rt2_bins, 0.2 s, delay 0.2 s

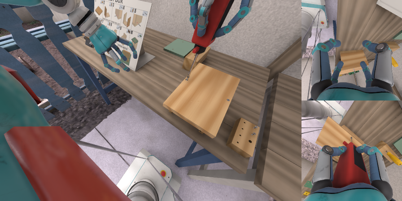R 413 87 1140, 0 2 -100, 99 -16 0, 34, tips 0 -24 122, 22 0 122, 0 23 122, -26 0 122. L 351 311 997, 31 -41 -86, 62 77 -14, 70, tips 0 42 123, 42 0 123, 0 -42 123, -42 0 123. Base. Head 35 55. Camera 133 41 1227, 47 33 -82, 57 -82 0

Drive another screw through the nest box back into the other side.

0 128 129 127 128 128 128 216 128 128 128 128 128 128 128 128 128 128 128 128 128 128 128 128 128 128 114 128 128 128 128 128 128 128 128 128 128 128 128 128 128 128 128 128
